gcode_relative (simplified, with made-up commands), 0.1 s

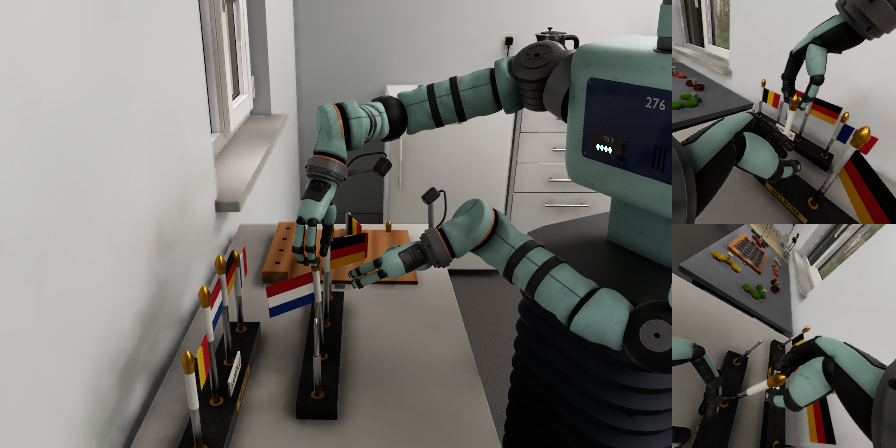R 549 -146 204, 0 -1 -100, 80 59 -1, 25, tips 13 21 104, 20 58 105, 5 58 105. L 472 -153 153, 42 -74 -53, -87 -50 0, 13, tips 13 -27 104, 18 -52 105, 4 -52 105. Base. Camera 841 601 589, -37 -85 -38, -92 40 -1

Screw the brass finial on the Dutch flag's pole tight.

T1 G91 G1 X0.6 Y-0.3 Z-0.1 A0.0 B0.0 C12.1 S25.0
T2 G91 G1 X0.0 Y0.0 Z0.0 A0.0 B0.0 C0.0 S13.8
